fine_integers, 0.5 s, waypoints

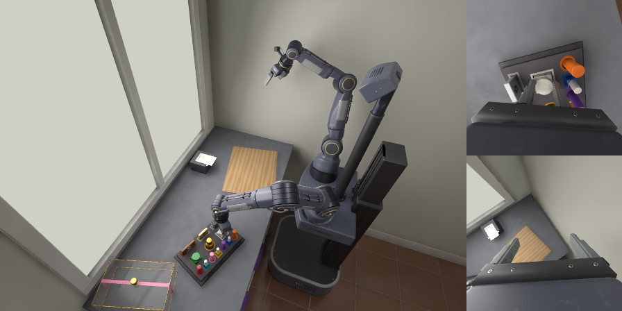R 462 -321 512, 41 -23 -88, -49 -87 0, 105. L 478 408 56, 0 -1 -100, -76 65 0, 35. Base. Camera 211 963 1169, 26 -67 -70, -93 -36 0
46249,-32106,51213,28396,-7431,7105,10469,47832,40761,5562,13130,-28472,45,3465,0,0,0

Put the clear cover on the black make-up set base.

46265,-32203,51183,28402,-7433,7098,10469,47966,40711,7792,12805,-28713,28,4664,-12,-40,-9
